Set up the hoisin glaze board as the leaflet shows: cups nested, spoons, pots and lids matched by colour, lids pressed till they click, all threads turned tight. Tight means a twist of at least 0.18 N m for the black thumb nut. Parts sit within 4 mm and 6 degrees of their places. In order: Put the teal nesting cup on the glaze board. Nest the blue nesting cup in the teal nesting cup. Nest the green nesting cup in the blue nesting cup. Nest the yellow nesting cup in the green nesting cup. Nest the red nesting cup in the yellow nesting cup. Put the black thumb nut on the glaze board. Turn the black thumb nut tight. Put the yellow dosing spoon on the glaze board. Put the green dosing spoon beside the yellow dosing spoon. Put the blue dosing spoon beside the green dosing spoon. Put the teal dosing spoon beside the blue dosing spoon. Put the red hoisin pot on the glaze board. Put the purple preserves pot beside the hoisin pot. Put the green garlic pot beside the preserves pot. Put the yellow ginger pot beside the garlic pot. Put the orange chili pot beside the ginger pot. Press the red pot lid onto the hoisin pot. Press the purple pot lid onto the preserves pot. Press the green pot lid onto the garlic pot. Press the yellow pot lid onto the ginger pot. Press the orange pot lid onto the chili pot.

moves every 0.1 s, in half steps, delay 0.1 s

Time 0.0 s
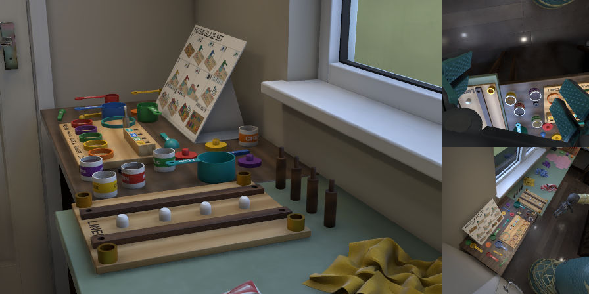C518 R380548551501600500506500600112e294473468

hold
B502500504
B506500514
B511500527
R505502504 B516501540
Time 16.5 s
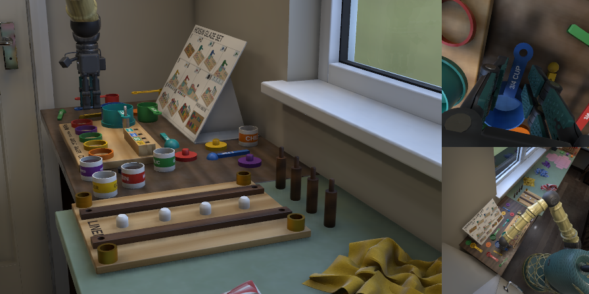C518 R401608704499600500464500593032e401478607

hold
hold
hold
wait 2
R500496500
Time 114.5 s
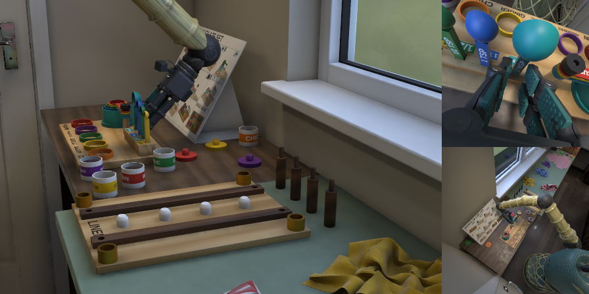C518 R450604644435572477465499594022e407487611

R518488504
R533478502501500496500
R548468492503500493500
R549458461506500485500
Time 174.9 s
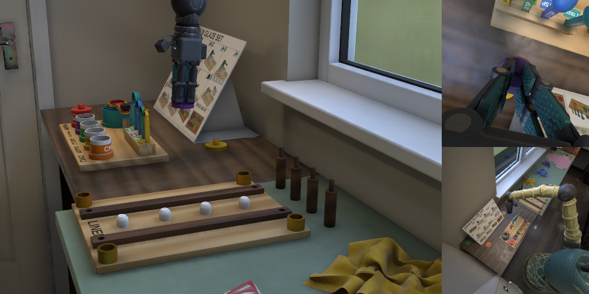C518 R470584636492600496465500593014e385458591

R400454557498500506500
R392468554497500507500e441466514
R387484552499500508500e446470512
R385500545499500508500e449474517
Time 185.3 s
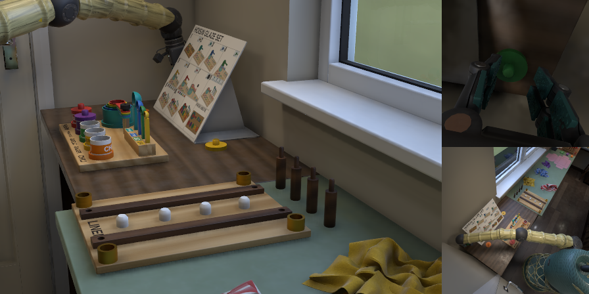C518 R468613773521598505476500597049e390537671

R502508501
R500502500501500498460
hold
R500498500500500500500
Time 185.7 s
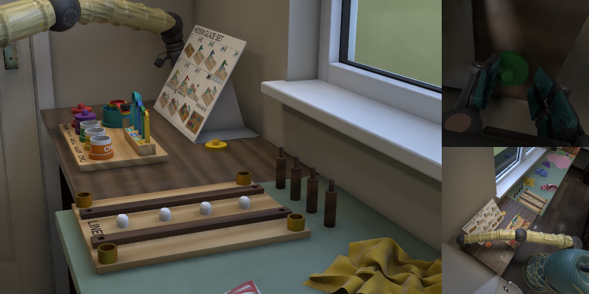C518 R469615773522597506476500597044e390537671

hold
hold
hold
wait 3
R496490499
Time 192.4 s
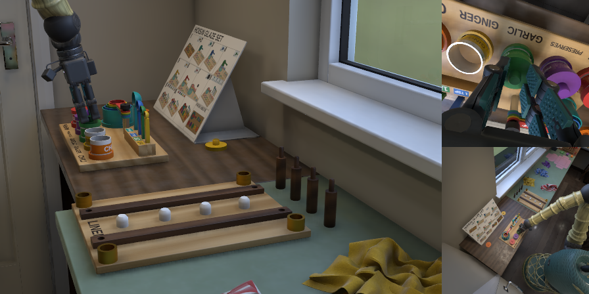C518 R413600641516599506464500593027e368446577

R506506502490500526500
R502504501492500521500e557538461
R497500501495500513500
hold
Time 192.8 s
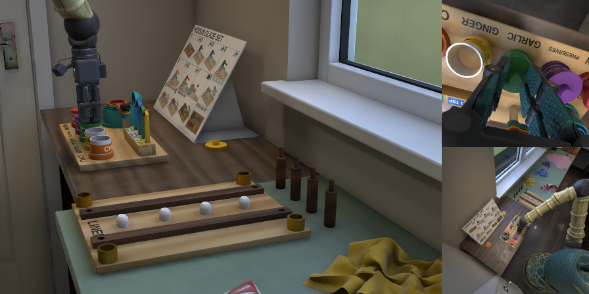C518 R414601642500600500465500593027e380454568

hold
hold
R499498502500500500482
hold
R500500500
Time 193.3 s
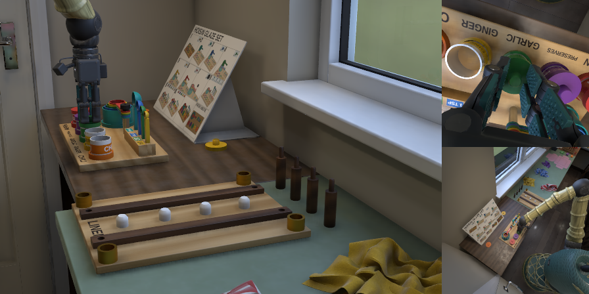C518 R414601642499600500465500594019e381455568

hold
R500500500
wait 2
R500508500501500498500
R500514500501500496500
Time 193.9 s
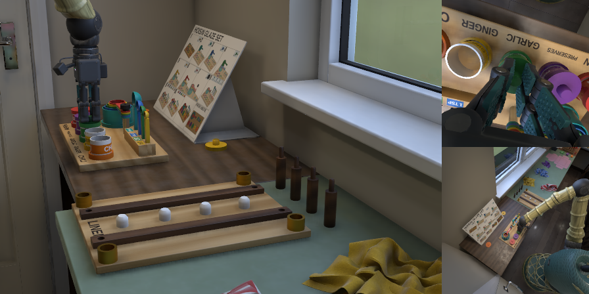C518 R414601642500600500465500593014e380454568

R500520500
R500522500
R500524500
R500524500
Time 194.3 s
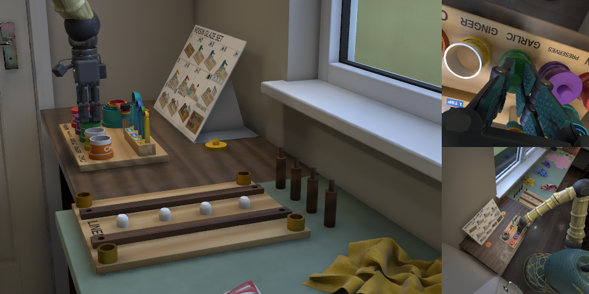C518 R414602642501600501464500593015e380454569

hold
hold
R500512500
R500504500
R500502500
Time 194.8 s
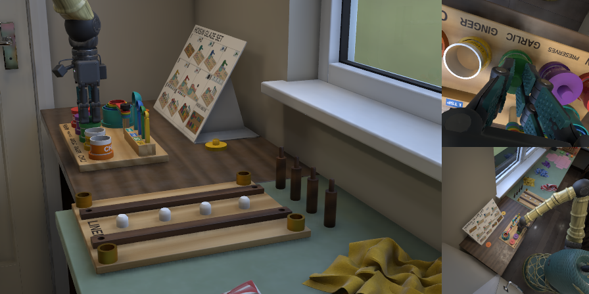C518 R414602642501600501464500593014e380454569

hold
hold
R500502500500500500512
hold
hold
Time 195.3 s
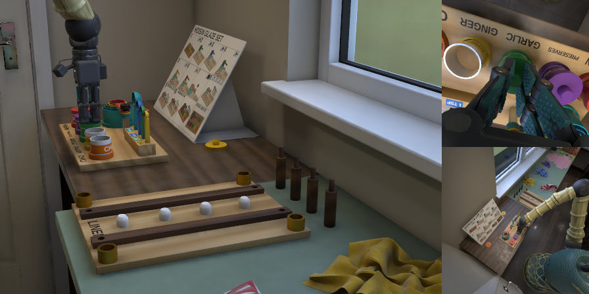C518 R414601642501600501464500593021e380454569

hold
R500498500
R500486500
R502462501e487494472
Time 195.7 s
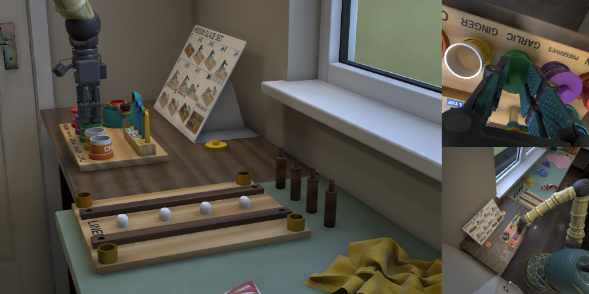C518 R414600642501600501465500594026e379454568

R508436501e478490456
R530420500500502500500e480492450
R558416500500504500500e491500454
R588428499500506500506e510510467
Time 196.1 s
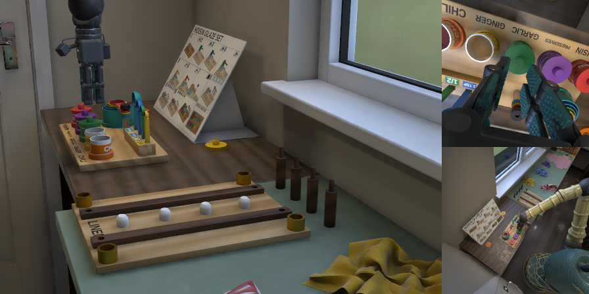C518 R421584642501600501466500594026e376452557

R611452499499508502500e530522488
R624476499499508502500e547532507
R628496501498508499500e555538518
R626514500498508499500
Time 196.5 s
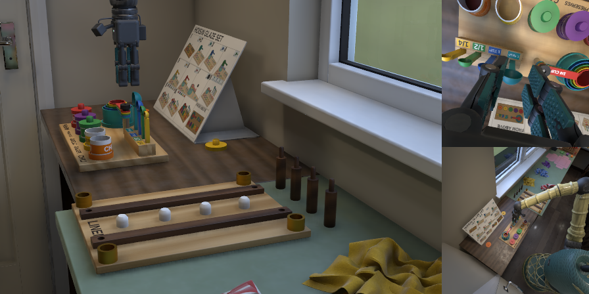C518 R447577641500600500471500596032e385459557

R622532498500506500500
R618550497501506498500
R612568497499508497500e570562535
R605578498499508497500
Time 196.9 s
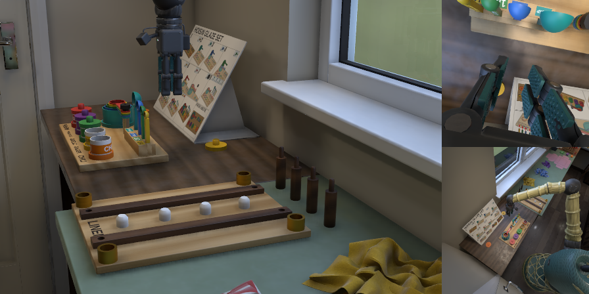C518 R472586640499600500476500597032e400471564

R598582500501506498500
R588578499501504498500
R575566500501504498500
R553552501501504498500
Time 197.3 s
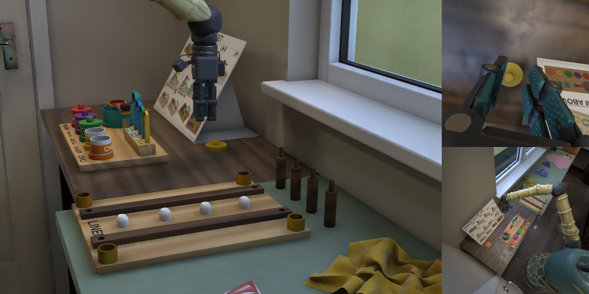C518 R492602640499600500480500598032e413486572

R530538500
R513522500
hold
R498502499
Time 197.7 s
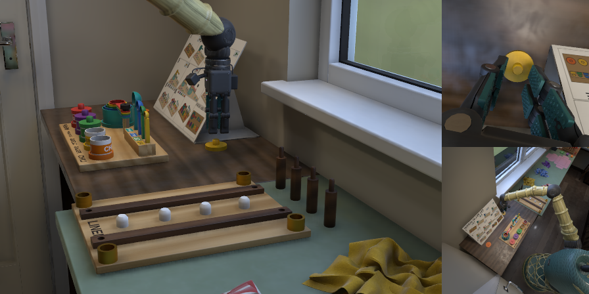C518 R496607640500600500481500598032e416490574

hold
hold
R497508503
R496518505498500499500e505510504
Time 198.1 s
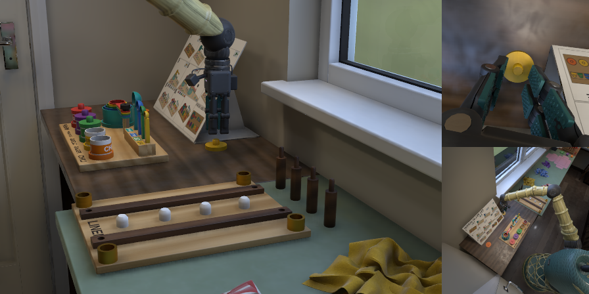C518 R496608640500600500481500598032e416490574

R496530505
R497536503
R499532502
R500522500
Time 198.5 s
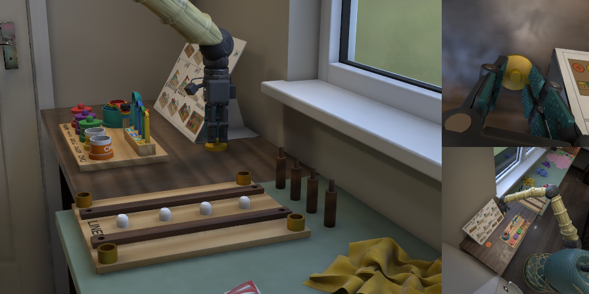C518 R496615641500600499481501598032e418494576

hold
R498500499500500500476
hold
hold
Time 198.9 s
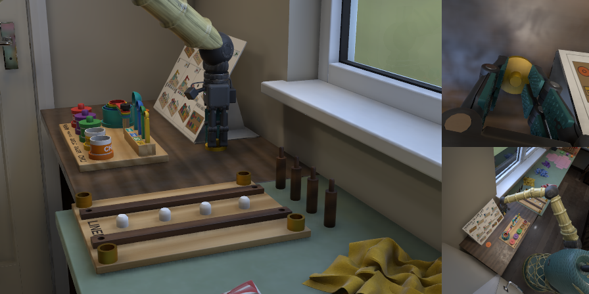C518 R495616641500600500481500598016e418494576

hold
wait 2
R499498502
R499488502
R497474501
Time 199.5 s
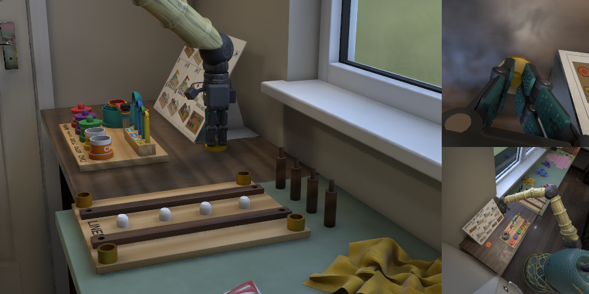C518 R495616641500600499481500598014e418494576

R488450498
R474430495499500502500e476460474
R447418489500496504500
R423418482500494506500
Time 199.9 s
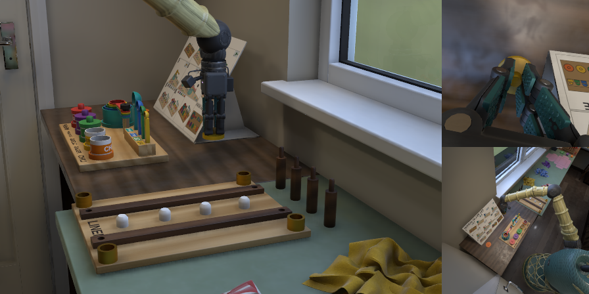C518 R492604640499600500481500598014e412485570

R408422479497494507500
R400424478497492509500e442440449
R398424477496492511500e442446444
R396428474498494512500e441450446
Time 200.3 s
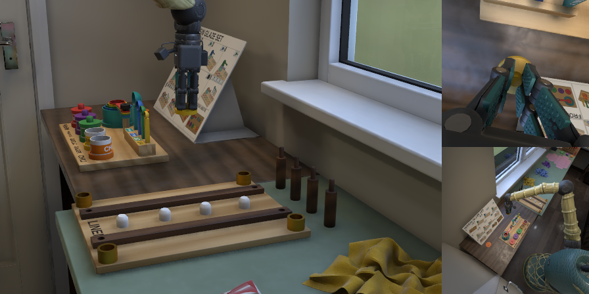C518 R471587635495600499475500597014e399471559

R391442477498492512500e442456449
R384458478496492511500e445462452
R382484478496492511500e453470459
R384510478496492511500e464480465
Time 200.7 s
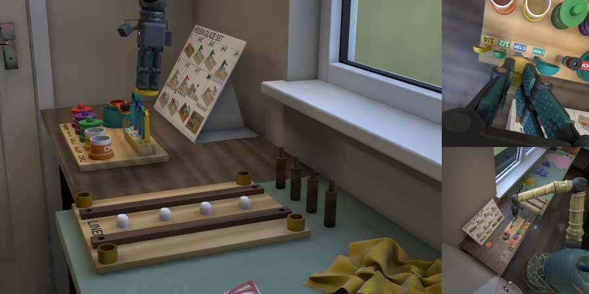C518 R447576630488599496470500595014e386462548

R404530483497492509500
R428538488497494507500
R449544494
R465546496499498504500
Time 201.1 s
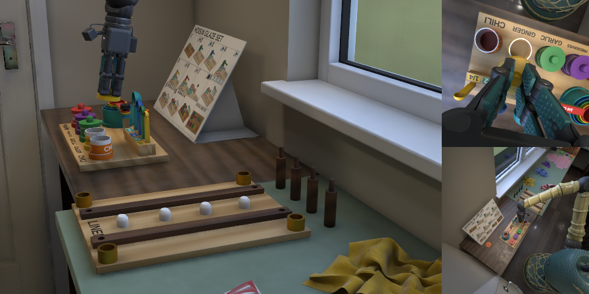C518 R428583626483598494465500594014e383460546

R480550497e521514506
R488550498
R494542500
R497528501
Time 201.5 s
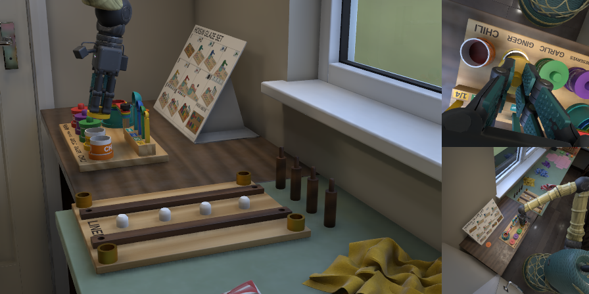C518 R424594626482598493465500594014e387463548

R499512502
hold
R500500500
hold
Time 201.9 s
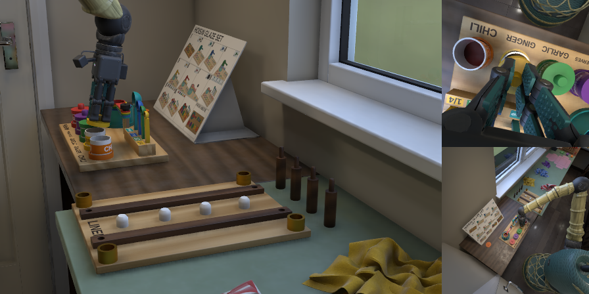C518 R424596626482598493465500594014e388463549

hold
R498506499502500501500
R498512499
R500514500
R500512500
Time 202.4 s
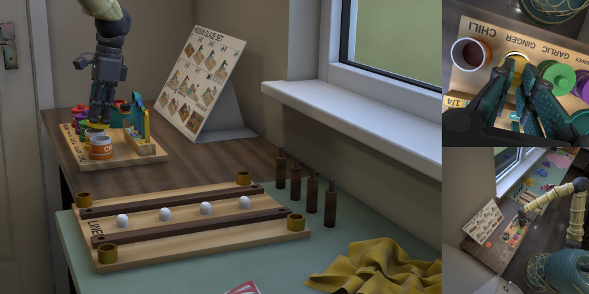C518 R424598626482598494465499594014e389464549

R494506498
R491502497
R489502496502500494500
R486502497504500489500
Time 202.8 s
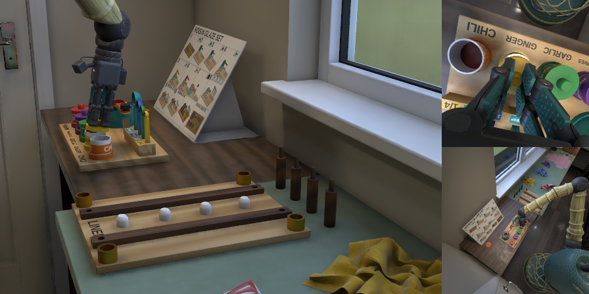C518 R423600625482598494465499594014e388463549

R488502498506500483500
R491504497508500478500e467474498
R496504499508500479500e469476503
R500502500506500485500
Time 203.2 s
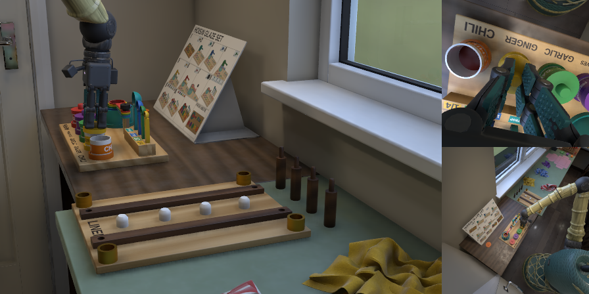C518 R421601624496600499465499594014e382458550

hold
R499500502501500498500
hold
hold
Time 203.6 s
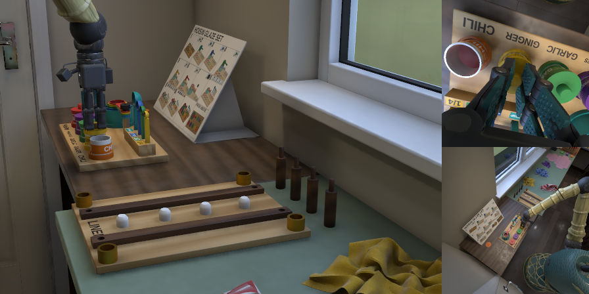C518 R421601625501600501465499594014e380457551

R500506500
R500512500
R500516500
R500520500
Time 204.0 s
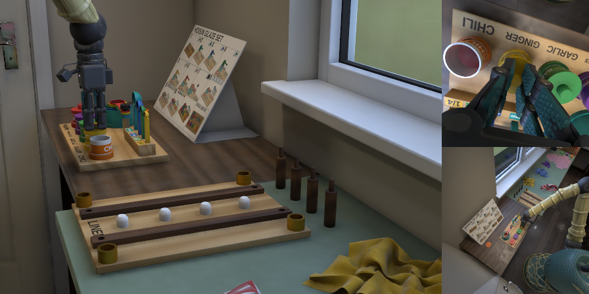C518 R421601625501600501464499593014e380457551

R500522500
R500522500
hold
R500520500
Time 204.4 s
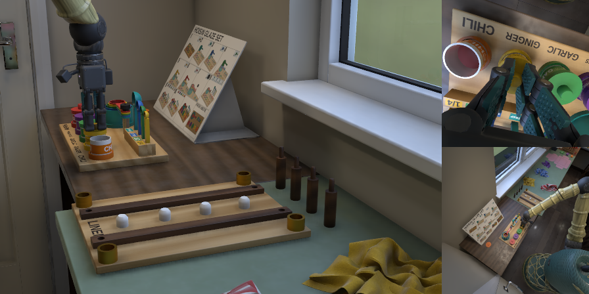C518 R421602625501600501464500593014e381457552

R500512500
R500504500
R500502500
hold
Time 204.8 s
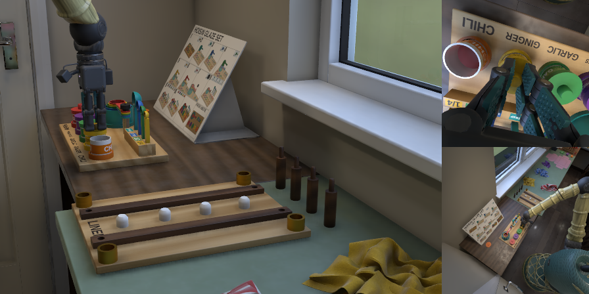C518 R421602625501600501464499593014e380457551

hold
R500502500500500500512
hold
hold
hold
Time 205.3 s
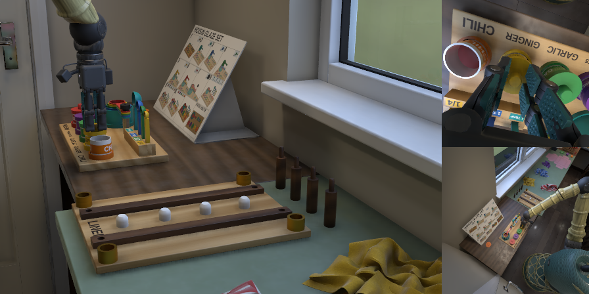C518 R421601625501600501464499593025e380457551

R501498503
R501486503
R501472515
R503462537e496494505
